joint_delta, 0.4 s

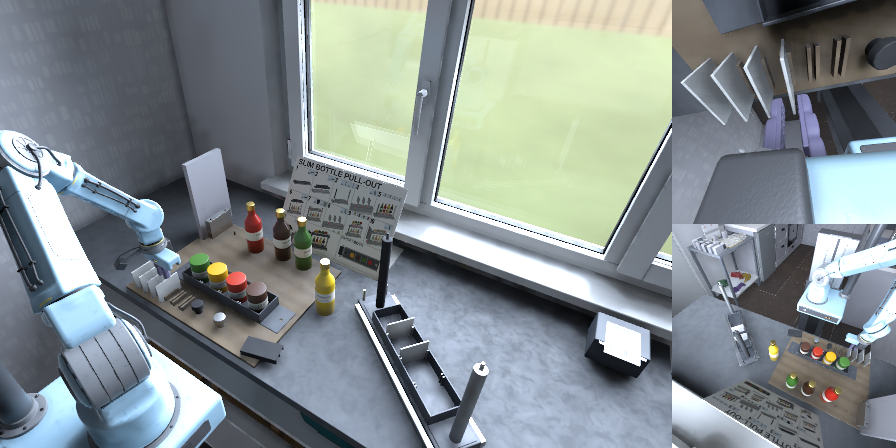R joints -78 50 -43 118 47 44 -17, 367 327 102, 0 0 -100, 0 -100 0, 14. Torso joints 587. Base. Camera -80 -539 886, 69 43 -58, 54 -84 1

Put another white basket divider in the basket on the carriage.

R520523528498540473481500 B500500500
